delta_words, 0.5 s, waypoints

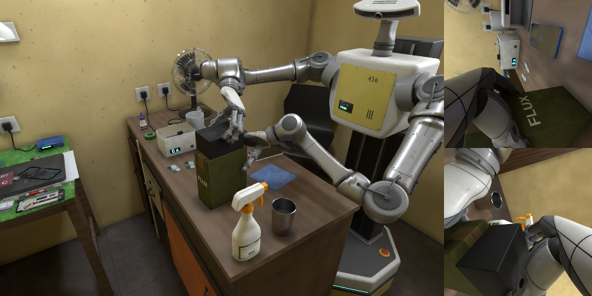R -12 379 753, -52 77 -36, 58 0 -82, 86, tips 9 -9 132, 25 94 136, 7 94 136, -11 93 132. L 33 515 795, -67 61 -43, 54 0 -84, 82, tips 10 4 134, 25 -94 136, 6 -94 136, -11 -94 131. Camera 632, -2 50 87, 100 3 0

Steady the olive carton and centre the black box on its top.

R down 1 open 1t500499500i500501500m500501500r500501500 L away 1 tipaway 0 close 15t495485501i500511500m500505500r500504500
